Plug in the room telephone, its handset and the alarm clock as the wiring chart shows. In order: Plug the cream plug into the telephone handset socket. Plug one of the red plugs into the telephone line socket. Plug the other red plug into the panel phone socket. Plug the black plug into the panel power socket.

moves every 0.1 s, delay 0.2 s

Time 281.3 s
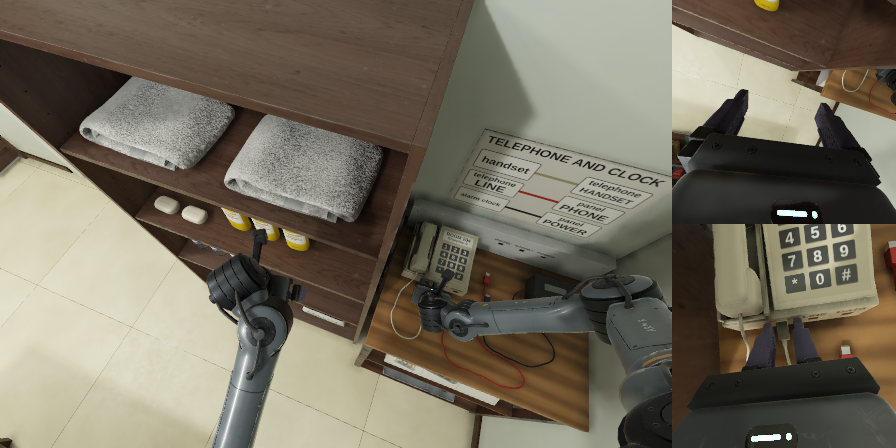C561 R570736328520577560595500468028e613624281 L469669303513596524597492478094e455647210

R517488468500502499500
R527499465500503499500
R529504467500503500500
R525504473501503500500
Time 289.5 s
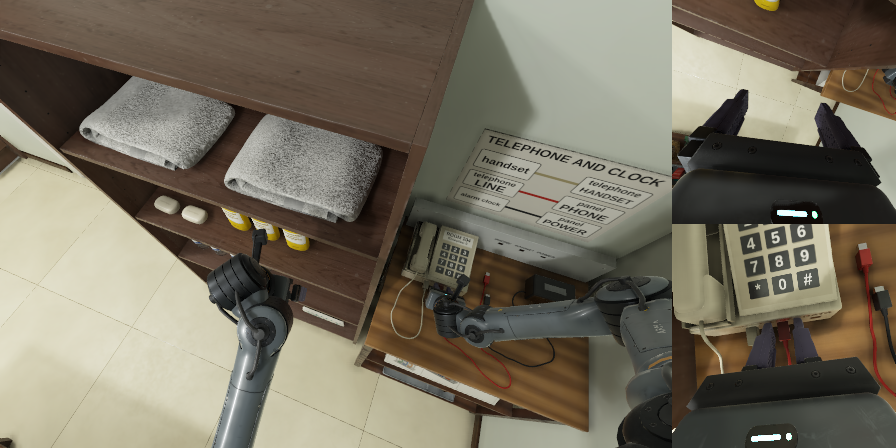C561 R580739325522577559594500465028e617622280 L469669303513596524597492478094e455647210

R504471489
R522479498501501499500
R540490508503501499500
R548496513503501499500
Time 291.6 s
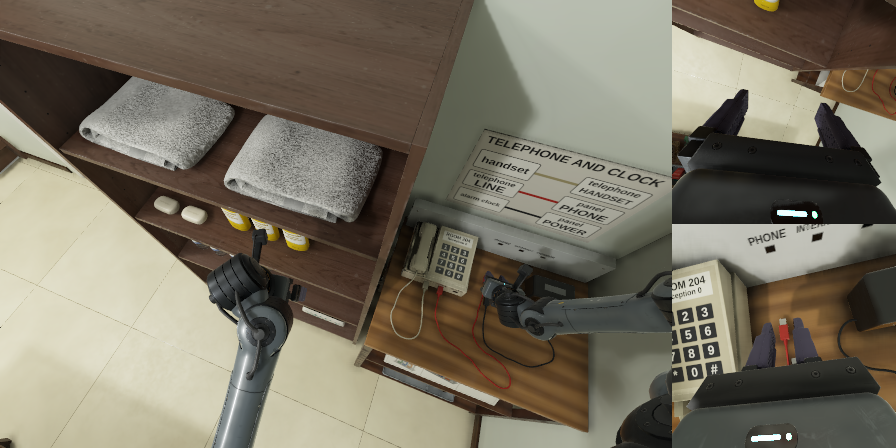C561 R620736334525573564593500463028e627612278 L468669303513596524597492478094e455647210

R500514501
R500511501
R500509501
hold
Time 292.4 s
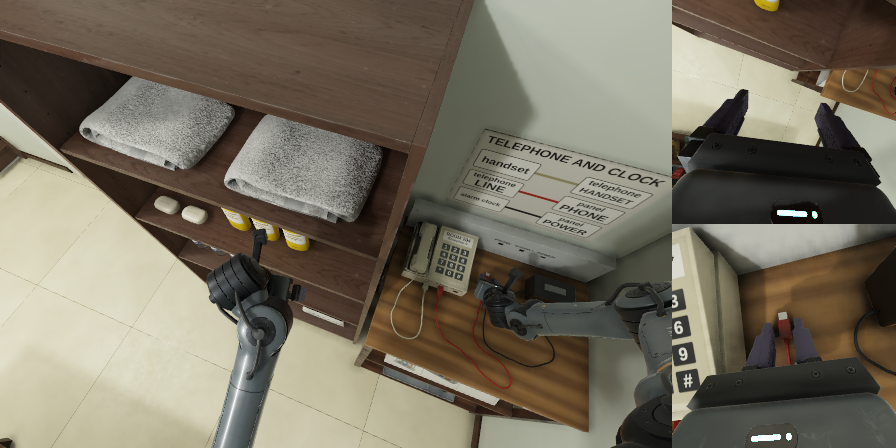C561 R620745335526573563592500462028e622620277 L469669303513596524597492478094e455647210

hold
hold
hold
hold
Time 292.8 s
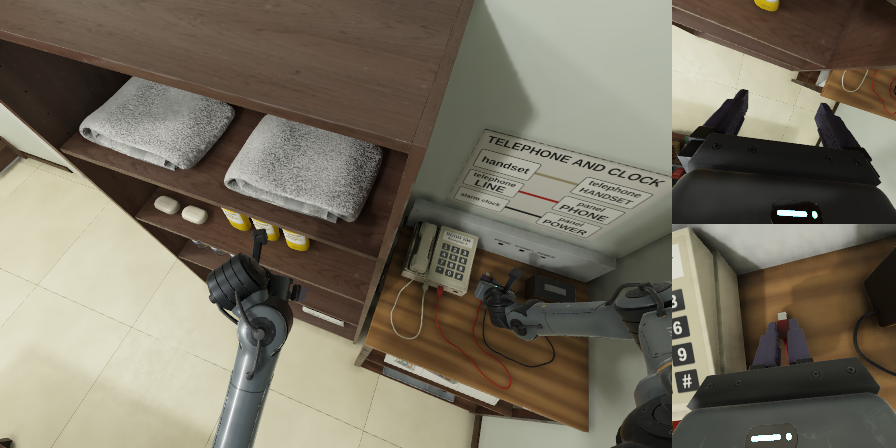C561 R620745335526573563592500462015e622620276 L469669303513596524597492478094e455647210

hold
R502493503
R503485505
R506476510500499500500
R507472514
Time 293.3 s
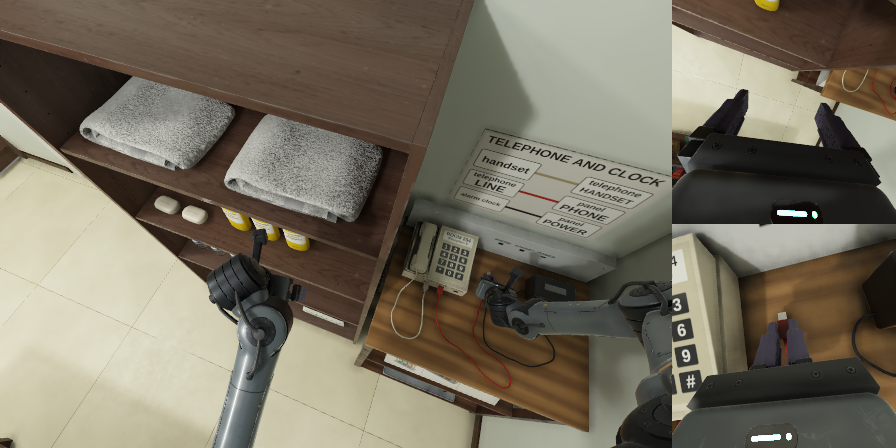C561 R621743336526573563592500462015e622619277 L468669303513596524597492478094e455647210

R510474518500498500500
R511479521
R511487520499499500500
R508493518
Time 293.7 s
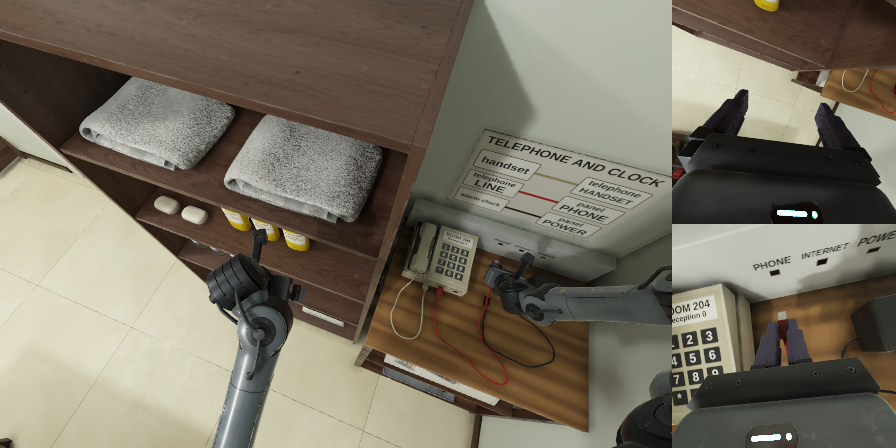C561 R624732342525573564593500464015e628609279 L469669303513596524597492478094e455647210

R506497516
R505500512
R503500506
hold
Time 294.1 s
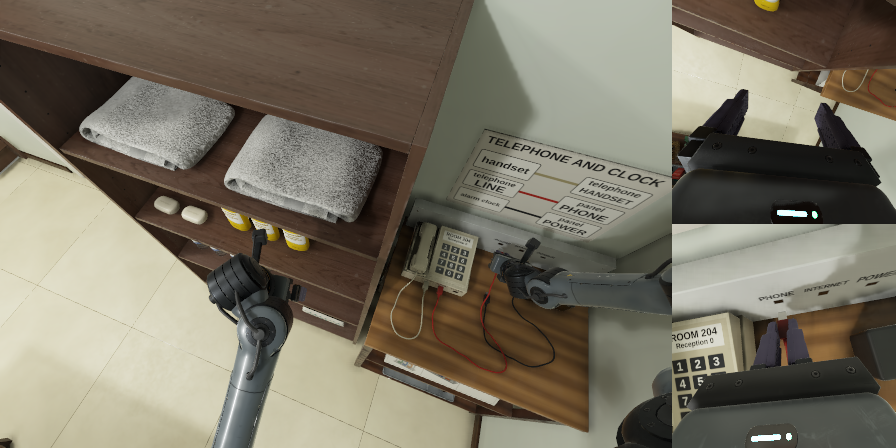C561 R628729350524573563593500464015e629606281 L469669303513596524597492478094e455647210

R500500500
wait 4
R500500501
R500500503
R499500505
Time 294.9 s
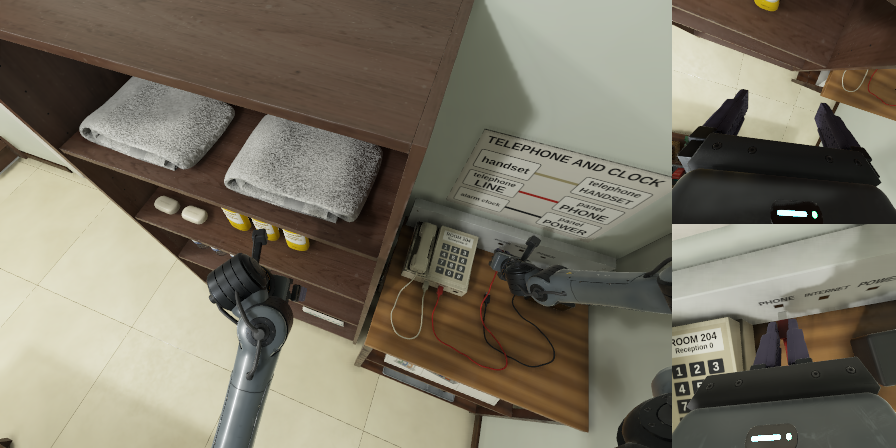C561 R628729351525573563593500464015e629606281 L469669303513596524597492478094e455647210

R499500505
R500500505
R501500505
R502500505
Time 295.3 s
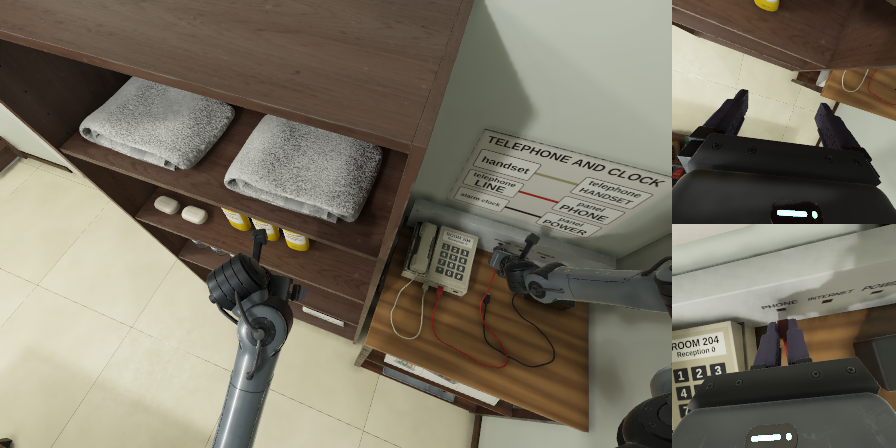C561 R628729353524573563593500464015e628607282 L469669303513596524597492478094e455647210

R502500505
R502499505
R502499507
R503499508
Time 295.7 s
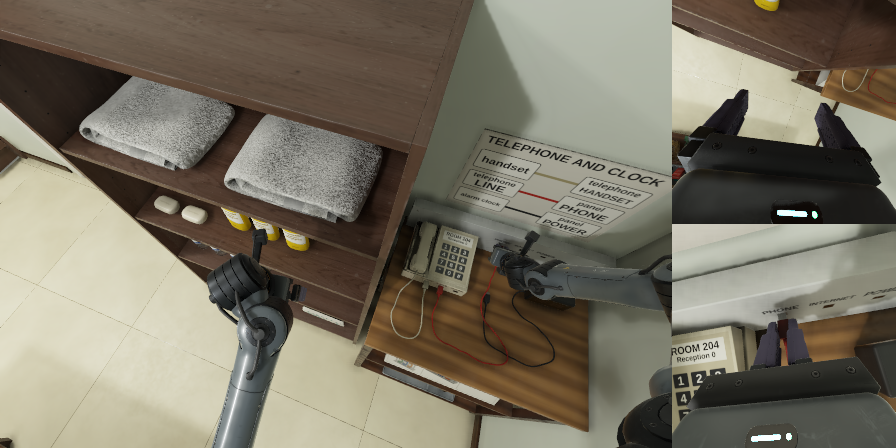C561 R629729354524574563593500464015e627607282 L469669303513596524597492478094e455647210

R503499508
R504498509
R504498511
R505497513
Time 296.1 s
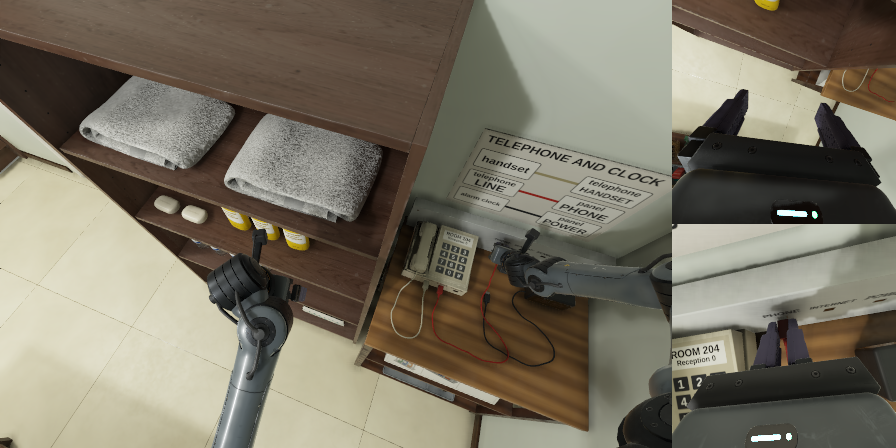C561 R629729356524574563593500464015e627607283 L468669303513596524597492478094e455647210

R505497513
R505496513
R506496515
R507495518
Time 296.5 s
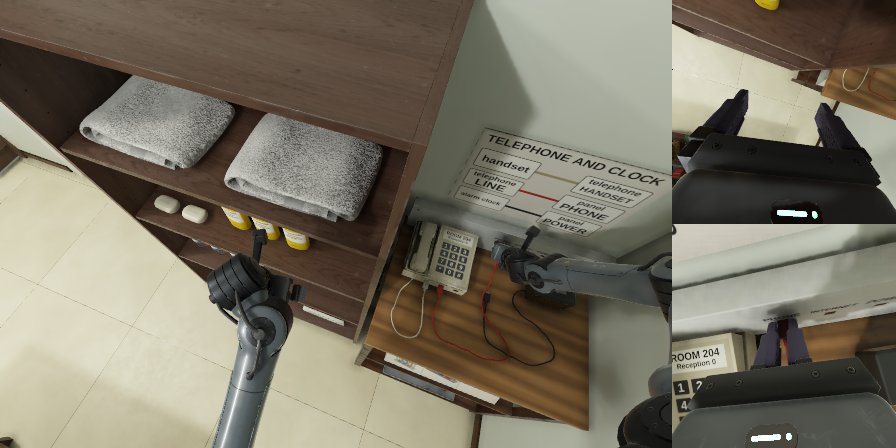C561 R630729357524575562593499464015e627607283 L468669302513596524597492478094e456646211

R501498504500500500500
R501498504502500499500
hold
hold
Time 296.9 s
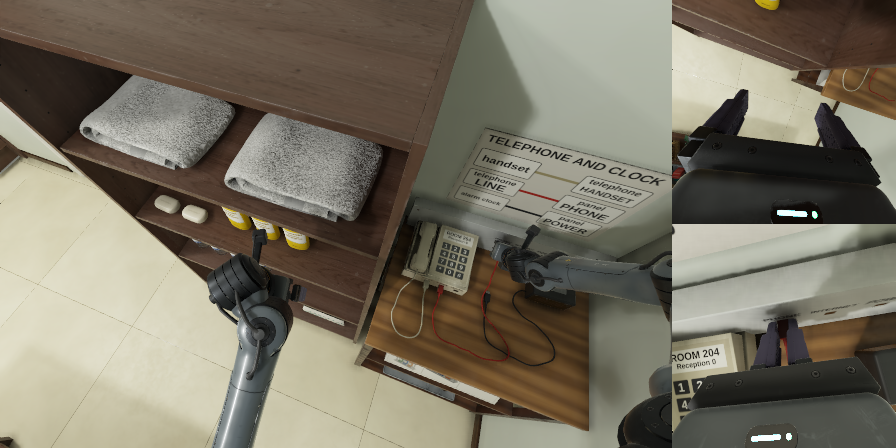C561 R630729357524576561594499465015e627607283 L469669303513596524597492478094e456647210

hold
hold
R501497504503500500500
R501497504503500500513
hold
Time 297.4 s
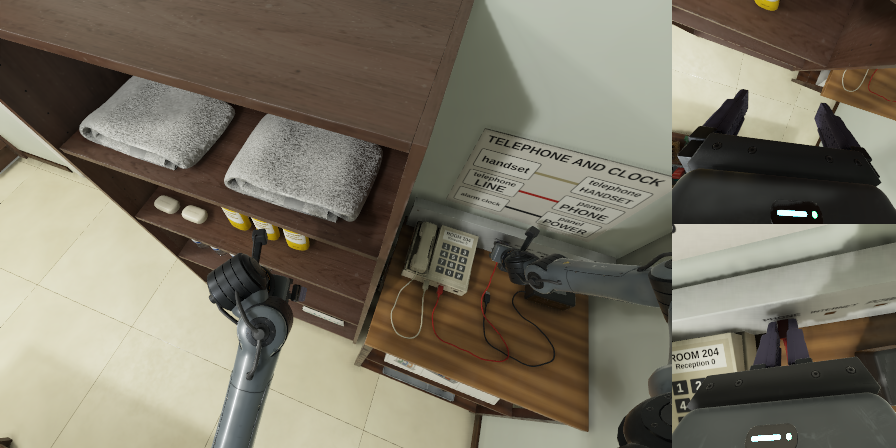C561 R630729357524574563594499465015e627608283 L469669303513596524597492478094e455647210

hold
hold
hold
hold
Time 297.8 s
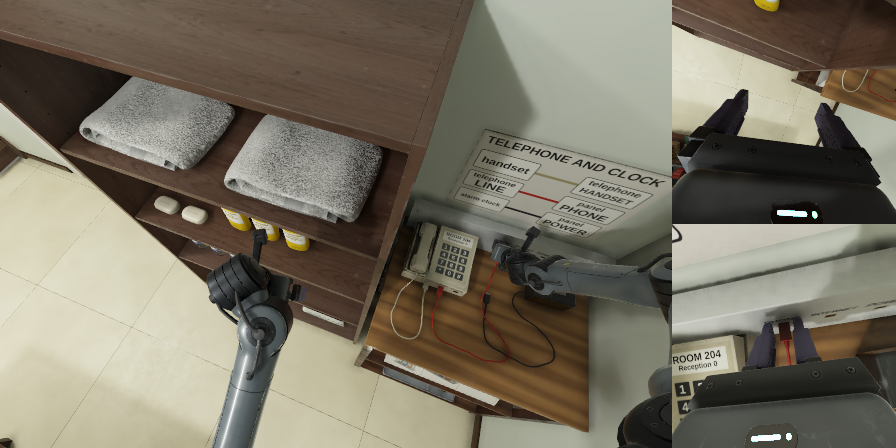C561 R630729357524573563593500465028e627608283 L469669303513596524597492478094e455647210

R499493496
R497485491
R494482481
R490484471
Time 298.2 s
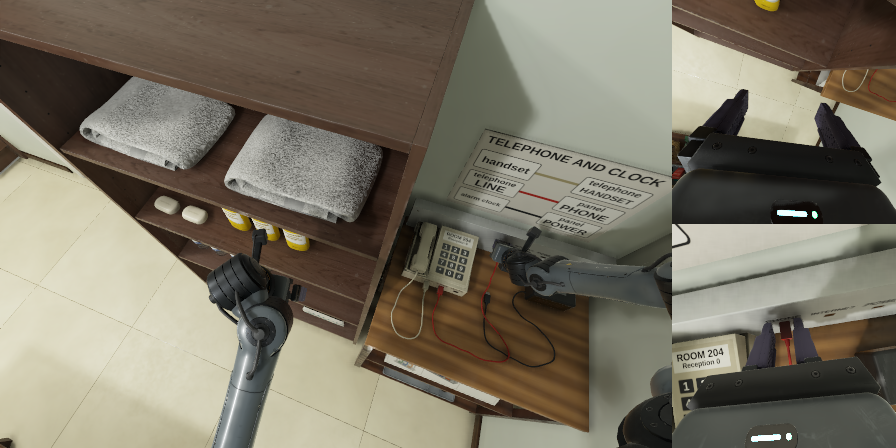C561 R629726356524573564593500464028e628606282 L469669303513596524597492478094e455647210

R488497460499499500500
R487511455499498500500
R486519452500498500500
R486520453500498500500
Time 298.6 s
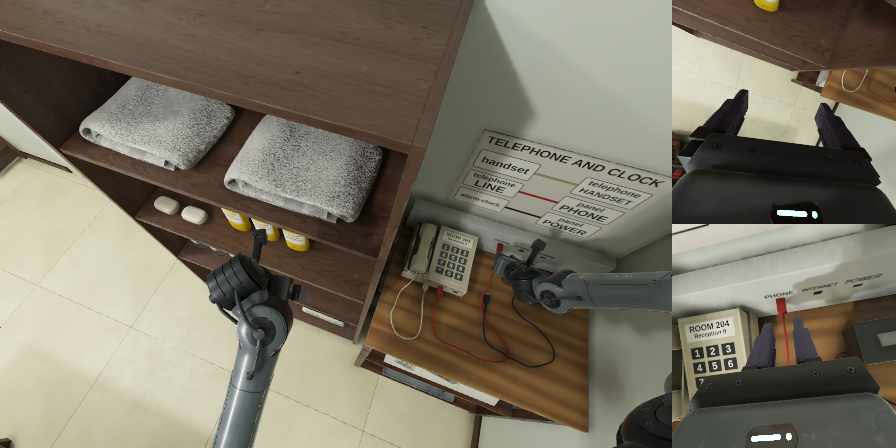C561 R625722342524573564594500465028e633599280 L469669303513596524597492478094e455647210

R488517458
R490514466500499500500
R492510476
R495507484500499500500
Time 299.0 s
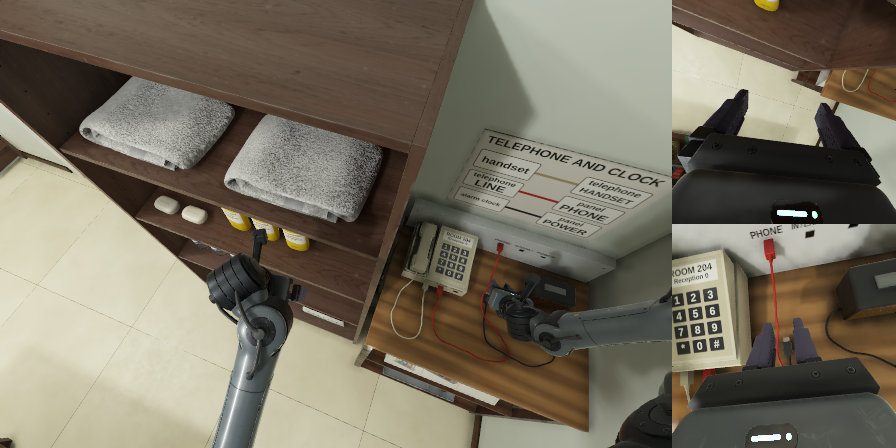C561 R619731322522574564595500468028e632606276 L469669303513596524597492478094e455647210

R498503493
hold
hold
hold
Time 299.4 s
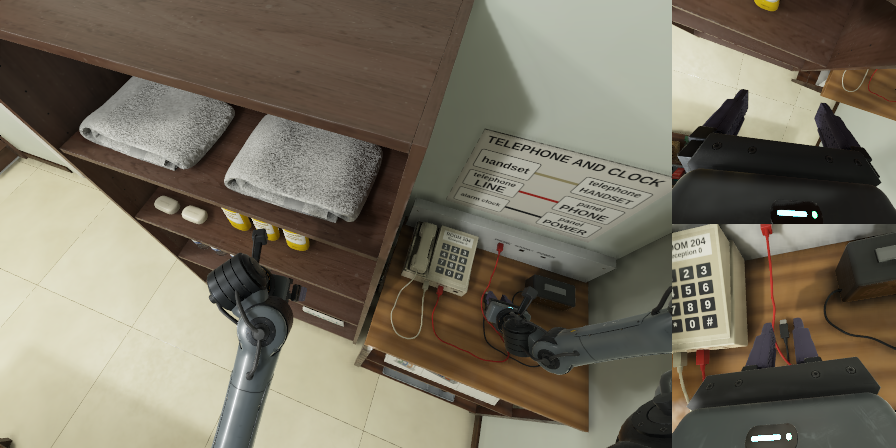C561 R618732317522574564595500469028e632608274 L469669303513596524597492478094e455647210

hold
R502506498
R504512497
R504515496
R503515497500501501500
R501514498
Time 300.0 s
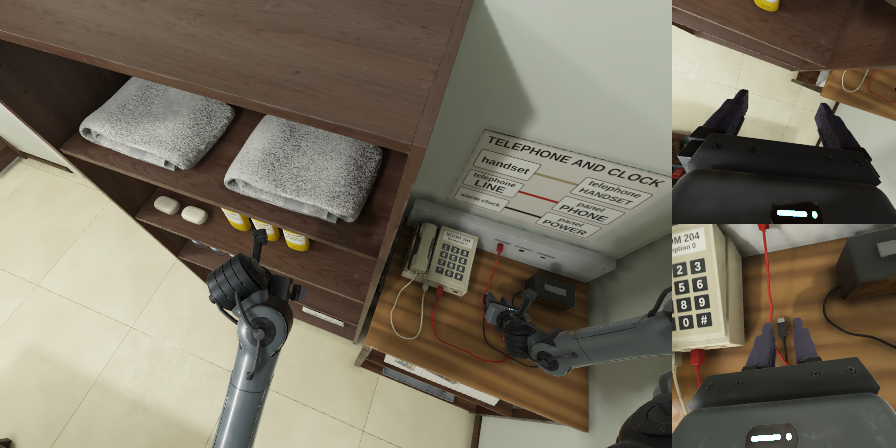C561 R618735316522574564595500469028e631610274 L469669303513596524597492478094e455647210

R500512500500500500500
R497510501
R495508502
R495506504
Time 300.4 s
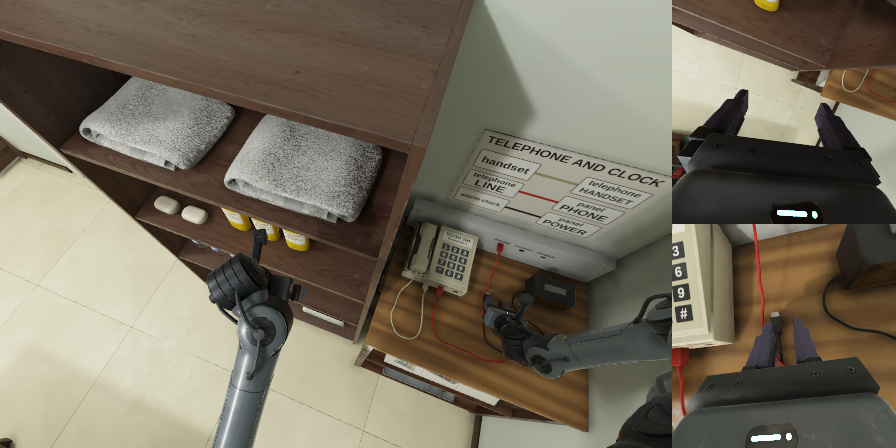C561 R619741316521574564595500468028e628616272 L469669303513596524597492478094e455647210

R496505506
R498503508
R500502509
hold
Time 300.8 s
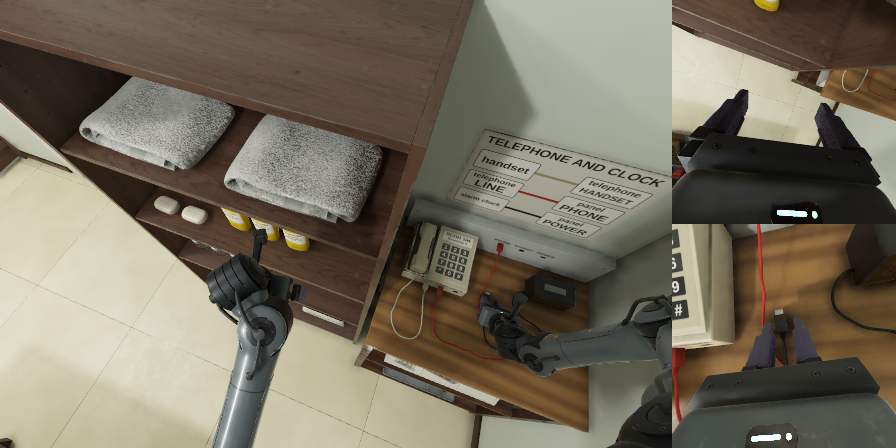C561 R617745318521574564595500468028e626619272 L469669303513596524597492478094e455647210

hold
R500500500
R500500500500500500472
hold
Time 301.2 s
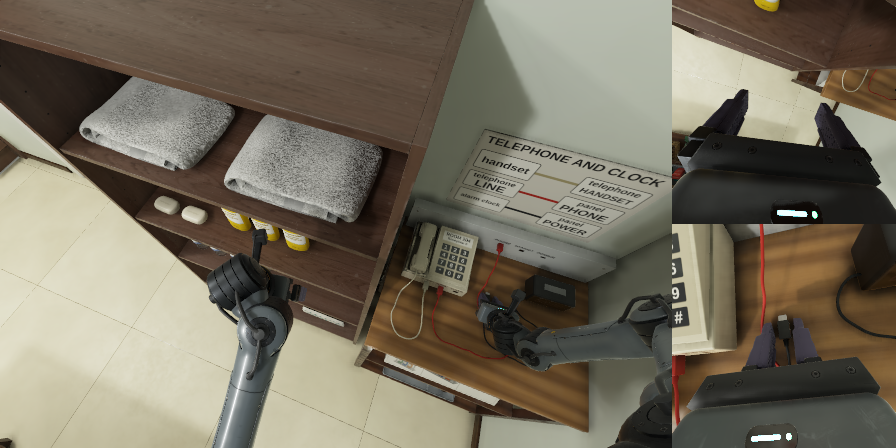C561 R617745320521574564595500468028e625619272 L469669303513596524597492478094e455647210

R500500500
hold
hold
hold
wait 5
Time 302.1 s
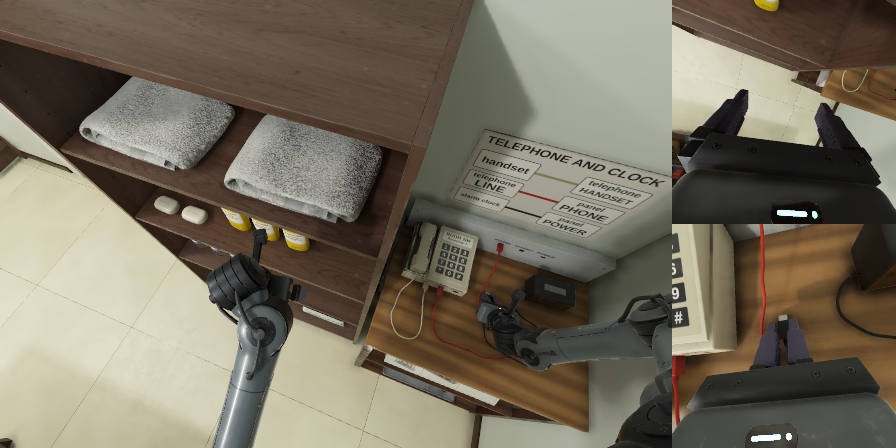C561 R617745320521574564595500468015e625619272 L469669303513596524597492478094e455647210

hold
R504493502
R508485504
R515476507
R520470508500501500500
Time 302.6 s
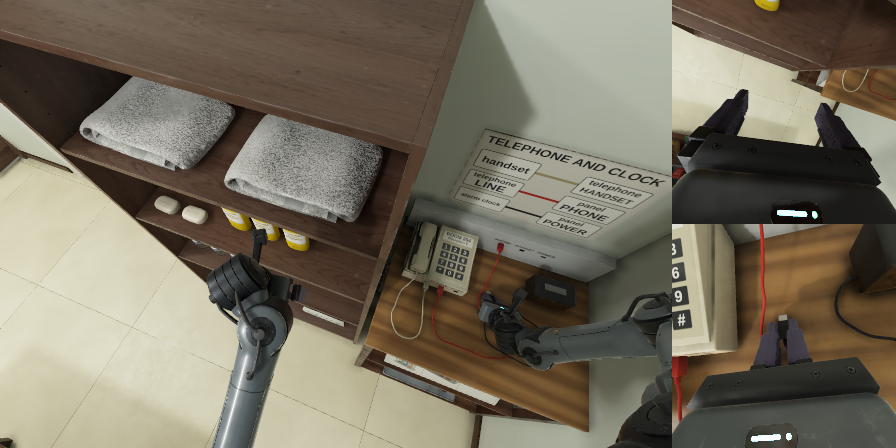C561 R618743320521574564595500468015e626618272 L468669303513596524597492478094e456647210

R526466510
R532467512
R539474513500501500500
R544482513
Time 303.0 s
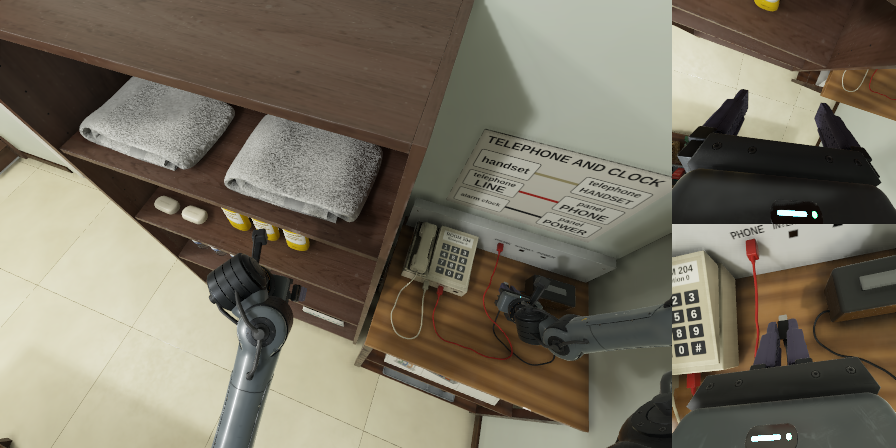C561 R628729324522574564594500467015e634605275 L469669303513596524597492478094e455647210

R545488512500501500500
R543492512500502500500
R535500513
R525508516
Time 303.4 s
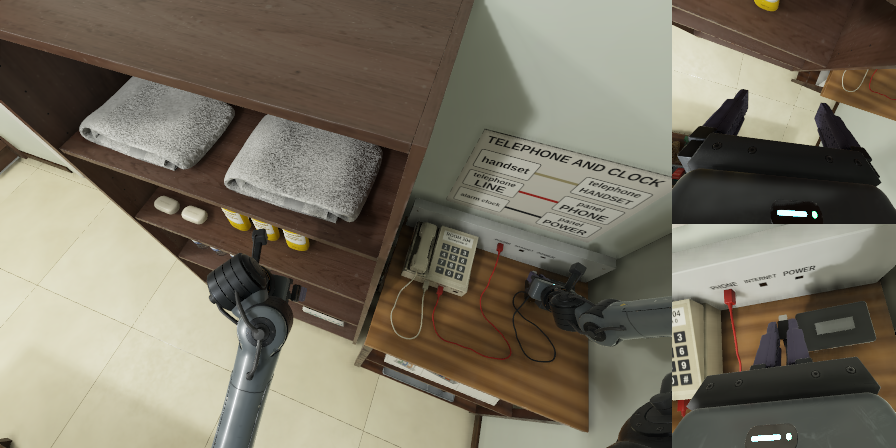C561 R647722330523574563594500466015e638595276 L469669303513596524597492478094e455647210

R515514517
R509515517
R506512514
R505508510
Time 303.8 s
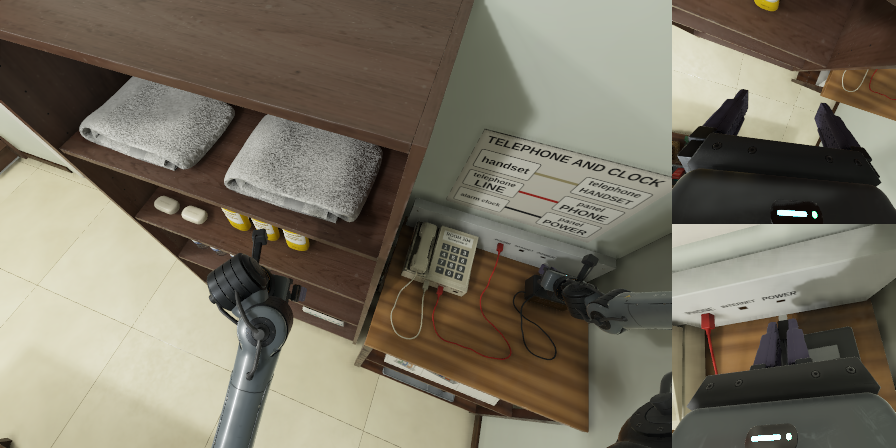C561 R657726337523574563594501465015e636599275 L469669303513596524597492478094e455647210

R503504506
hold
hold
hold
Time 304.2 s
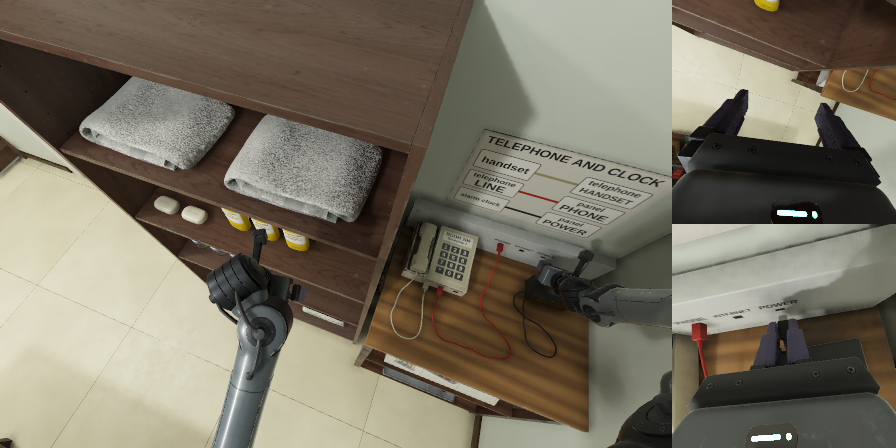C561 R659729341524574563594500465015e633605275 L469669303513596524597492478094e455647210

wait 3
R500500501
R500500502
R500500504
R500500504
R500499505
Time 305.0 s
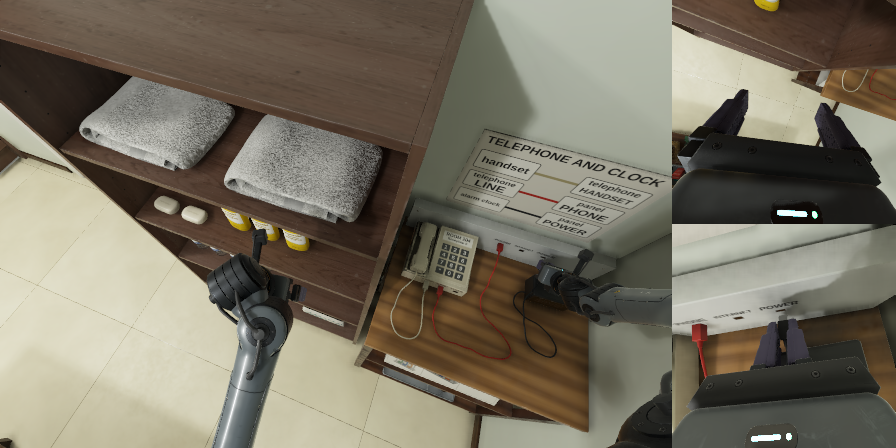C561 R659729342524574563594500465015e633605276 L469669303513596524597492478094e455647210

R501499505
R502500505
R502500505e496501505
R502499506e496500505
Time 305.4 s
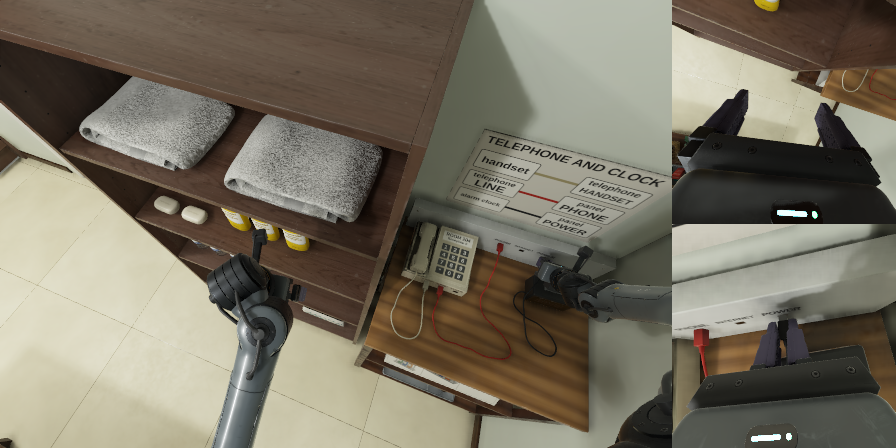C561 R659729343524574563594500465015e632606276 L469669303513596524597492478094e455647210

R503498508e498502502
R504498509
R504498510
R504497512
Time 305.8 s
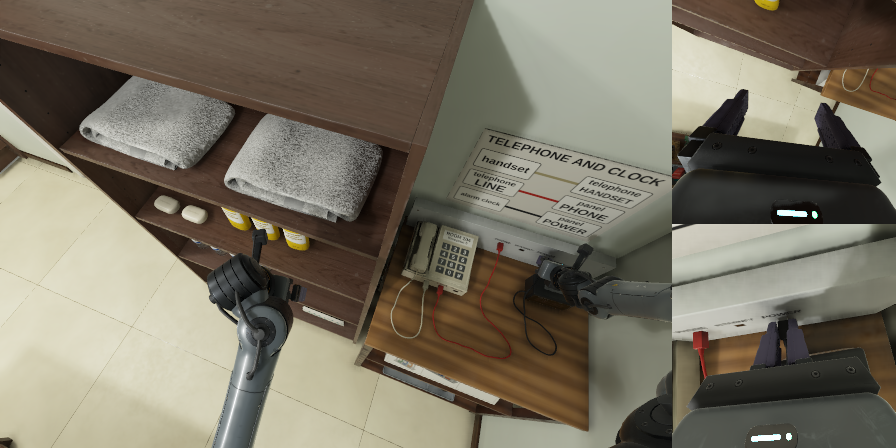C561 R660729344523575563594500465015e632606277 L468669303513596524597492478094e456647210

R505497513
R505496512
R505496514
R506495517
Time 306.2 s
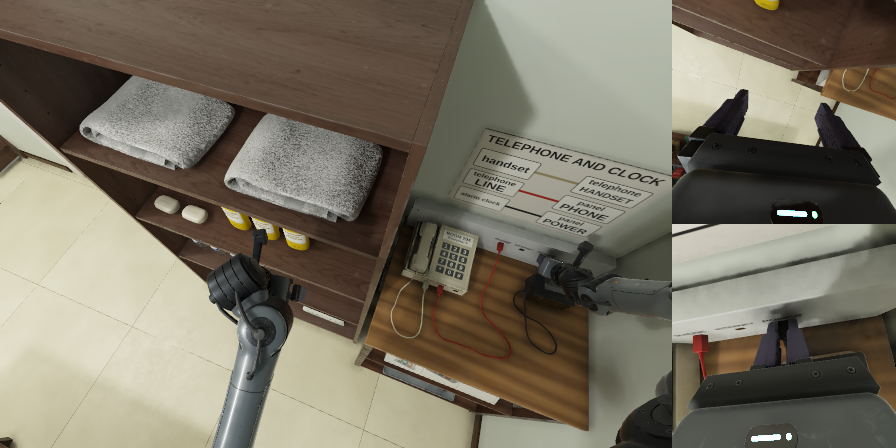C561 R660729346523575562594500465015e631606278 L468669302513596524597492478094e456647210

R507495519
R501498504502500499500
hold
hold
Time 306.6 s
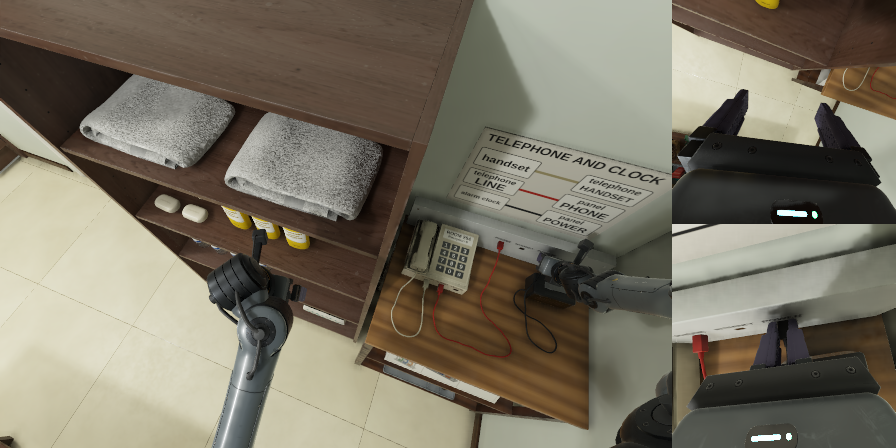C562 R665729344523576561594500465015e636605276 L473669301513596524597492478094e460646209

hold
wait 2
R501497504502500499500
R501497503502500499513
hold
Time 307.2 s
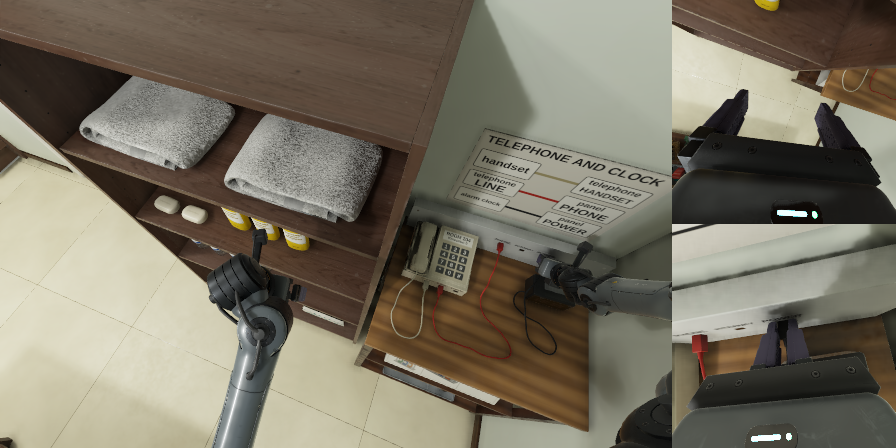C561 R660729345523575562594500465015e631606278 L469669303513596524597492478094e455647210

hold
R500498501501500500500
R502498500
R500493497
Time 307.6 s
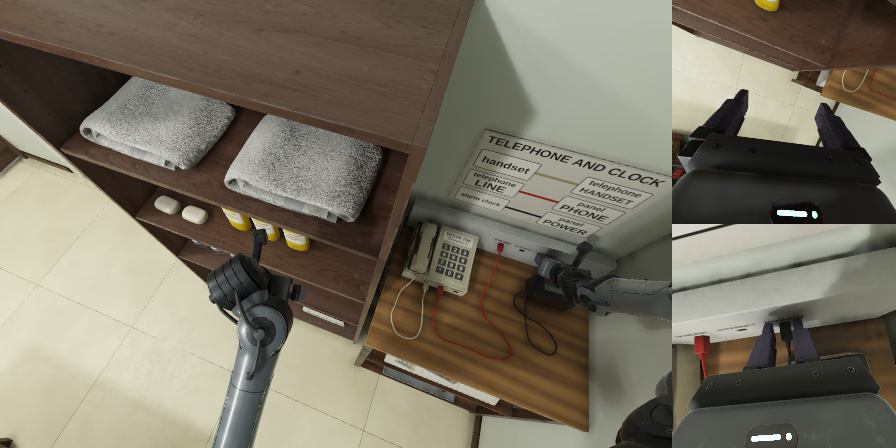C561 R660729346524574563594500465028e631606278 L468669303513596524597492478094e455647210

R497487493500500500532
R493481488
R486477485
R473480488
